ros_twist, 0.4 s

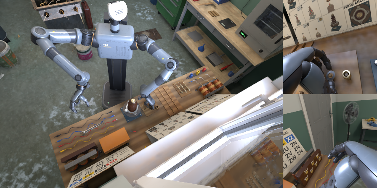R 578 -214 324, 55 34 -76, 52 -86 0, 72, tips 17 2 124, 28 91 125, 6 91 124, -13 40 66. L 432 324 11, 13 -8 -99, -50 -87 0, 15, tips 18 -24 108, 26 -67 109, 6 -44 75, -13 -40 67. Base. Camera 987 66 1344, -46 13 -88, 4 99 12

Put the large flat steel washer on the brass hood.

right_twist: {linear: {x: 0.000, y: 0.000, z: 0.000}, angular: {x: 0.00, y: 0.00, z: 0.00}}
right_gripper: {position: 0.072}
right_thumb: {thumb_x: 0.000, thumb_y: 0.000, thumb_z: 0.000}
right_index: {index_x: 0.000, index_y: 0.000, index_z: 0.000}
right_middle: {middle_x: 0.000, middle_y: 0.000, middle_z: 0.000}
right_ring: {ring_x: 0.000, ring_y: 0.000, ring_z: 0.000}
left_twist: {linear: {x: 0.000, y: 0.000, z: 0.000}, angular: {x: 0.00, y: 0.00, z: 0.00}}
left_gripper: {position: 0.008}
left_thumb: {thumb_x: 0.000, thumb_y: 0.000, thumb_z: 0.000}
left_index: {index_x: -0.001, index_y: 0.011, index_z: 0.000}
left_middle: {middle_x: 0.000, middle_y: 0.000, middle_z: 0.000}
left_ring: {ring_x: 0.000, ring_y: 0.000, ring_z: 0.000}
cmd_vel: {linear: {x: 0.000, y: 0.000}, angular: {z: 0.000}}
